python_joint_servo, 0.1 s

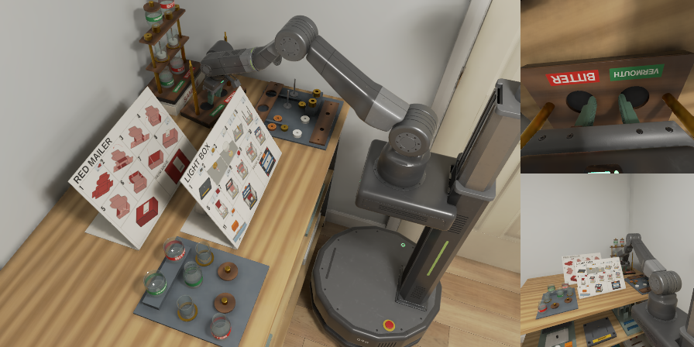R joints 8 70 43 -2 53 5, 794 -176 37, 22 -5 -97, 22 98 0, 38. Torso joints 534. Base. Camera 162 1042 1165, 22 -61 -76, -94 -34 0
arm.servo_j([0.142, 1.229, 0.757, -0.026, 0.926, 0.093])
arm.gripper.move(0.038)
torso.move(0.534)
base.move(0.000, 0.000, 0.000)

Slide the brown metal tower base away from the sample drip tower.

arm.servo_j([0.141, 1.225, 0.768, -0.027, 0.918, 0.094])
arm.gripper.move(0.000)
